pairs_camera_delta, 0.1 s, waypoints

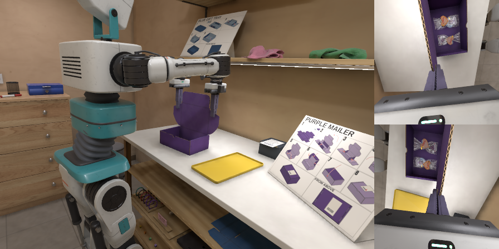R 141 -54 1198, -6 97 25, 69 -14 71, 2. L -53 -112 1374, -6 97 25, -69 14 -71, 2. Base. Camera 459, 5 -96 -26

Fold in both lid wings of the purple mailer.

R: position x=-7 y=+1 z=-5 rotation rx=+0.1 ry=+13.0 rz=+2.7 grip=-2 | L: position x=-6 y=+1 z=-6 rotation rx=+1.4 ry=-12.6 rz=-4.1 grip=-2 | base forward=+0 left=+0 turn_left=+0.0
